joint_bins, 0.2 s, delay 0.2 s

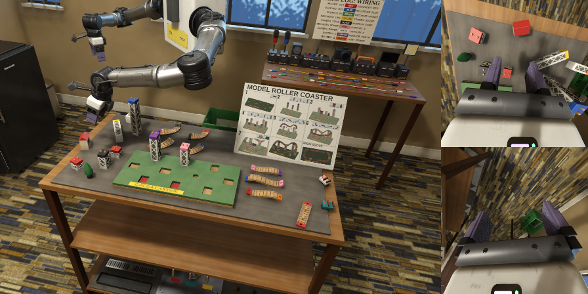R joints 34 66 -39 127 73 -100 50, 385 -339 207, 0 0 -100, 0 -100 0, 94. L joints 81 53 -96 101 81 -55 5, 566 247 185, 27 -28 -92, -70 -71 1, 46. Torso joints 420. Base. Camera 755 1316 782, -48 -65 -58, -83 56 6

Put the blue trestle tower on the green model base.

128 128 128 128 128 128 128 255 130 128 130 145 130 109 193 134 128 128 128 128
